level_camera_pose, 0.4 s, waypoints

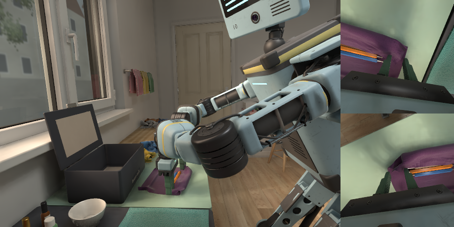R 39 363 891, 0 100 0, -23 0 -97, 36. L -20 374 702, 0 100 1, -24 1 -97, 31. Base. Camera 389, -1 14 99, 100 5 0
R510591473500600500477500403036 L495593426500600501476501403031 B500500500

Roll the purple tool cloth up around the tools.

R509590472501600500477501403009 L495593427500600500476500403008
